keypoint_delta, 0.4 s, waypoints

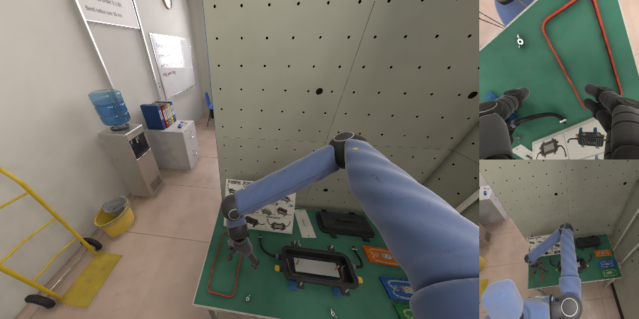R 16 812 364, 9 99 8, -73 1 68, 101, tips 0 -67 177, 15 56 178, -15 58 178. Base. Camera 924, 0 57 82, 100 0 0

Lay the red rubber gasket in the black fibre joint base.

R423519531498493529516508441t500514500i500480484m500480487 B500500500
